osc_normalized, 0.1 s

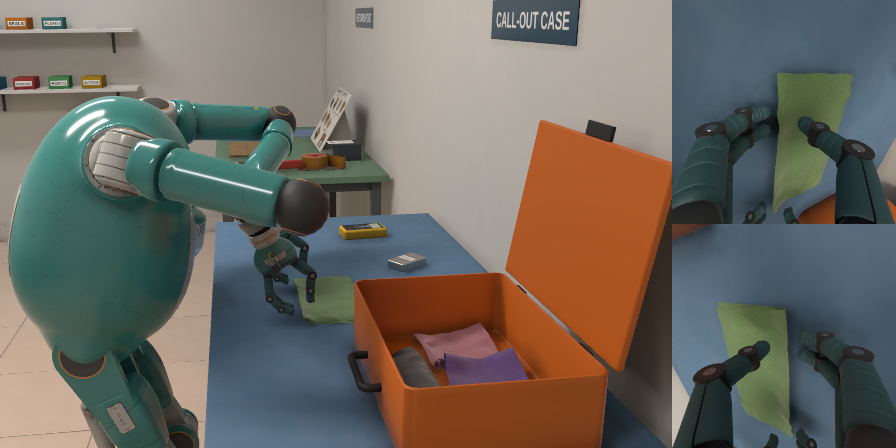R 348 -100 838, 42 -2 -91, -91 1 -42, 30, tips 0 -24 145, 12 23 146, -12 23 146. L 352 84 840, 42 0 -91, 91 1 42, 30, tips 0 24 145, 12 -23 147, -12 -23 146. Base. Camera 215 -1559 1419, 14 95 -27, 99 -15 -1

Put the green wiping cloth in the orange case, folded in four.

[-0.009, 0.001, 0.045, 0.003, 0.030, 0.000, 0.52, 0.000, 0.000, 0.000, 0.000, 0.000, 0.000, 0.000, 0.000, 0.000, -0.010, -0.001, 0.041, -0.004, 0.031, 0.001, 0.52, 0.000, 0.000, 0.000, 0.000, 0.000, 0.000, 0.000, 0.000, 0.000, 0.000, 0.000, 0.000]
